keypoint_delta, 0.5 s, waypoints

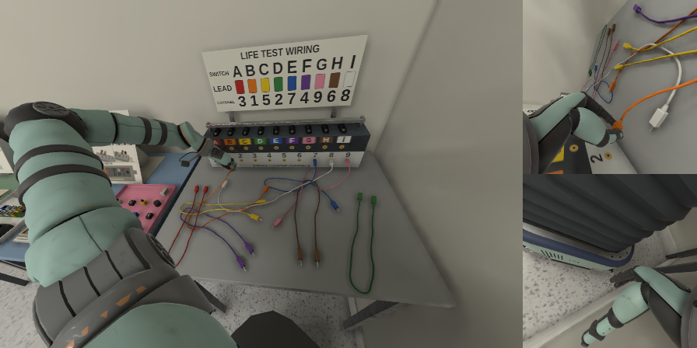R 220 964 -293, 19 88 -44, -23 47 85, 81, tips 13 -10 103, 18 89 104, 3 90 105. L -160 436 505, 16 92 36, -92 0 39, 2, tips 13 -28 105, 13 -48 106, 5 -38 53. Base. Head 41 37. Camera 1347, -7 68 73, 99 10 0

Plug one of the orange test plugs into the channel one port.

R500500500t500500500i500500500m500500500 L479505520476499503470499516t501491498i501509497m500500500 B500500500
